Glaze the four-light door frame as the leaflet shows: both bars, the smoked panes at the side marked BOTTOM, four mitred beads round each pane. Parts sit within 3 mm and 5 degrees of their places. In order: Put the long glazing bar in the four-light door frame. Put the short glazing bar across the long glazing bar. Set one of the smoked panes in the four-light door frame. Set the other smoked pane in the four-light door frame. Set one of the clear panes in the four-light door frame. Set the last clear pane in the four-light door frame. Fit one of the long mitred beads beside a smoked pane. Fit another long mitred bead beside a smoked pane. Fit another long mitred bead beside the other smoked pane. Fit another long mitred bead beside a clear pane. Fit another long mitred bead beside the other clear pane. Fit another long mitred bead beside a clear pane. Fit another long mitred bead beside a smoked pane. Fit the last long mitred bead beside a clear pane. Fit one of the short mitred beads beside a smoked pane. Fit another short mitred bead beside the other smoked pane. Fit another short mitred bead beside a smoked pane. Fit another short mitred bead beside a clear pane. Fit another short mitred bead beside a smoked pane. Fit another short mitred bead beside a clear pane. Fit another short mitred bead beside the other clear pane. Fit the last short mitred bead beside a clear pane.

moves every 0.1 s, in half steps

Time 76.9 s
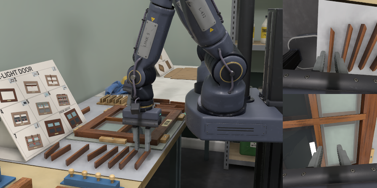C513 R489601618482598506407481530034e524469616 L498602510500600500404500529022e521470496

hold
hold
hold
L500514500
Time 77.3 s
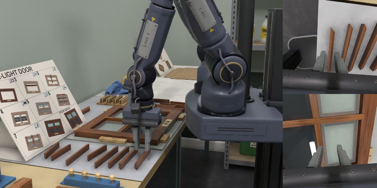C513 R489600618482598506407481530034e525469617 L498602510500600500404500529022e521470496

L498528501
L498536501500498500500
L497532499498498501478
L500520500
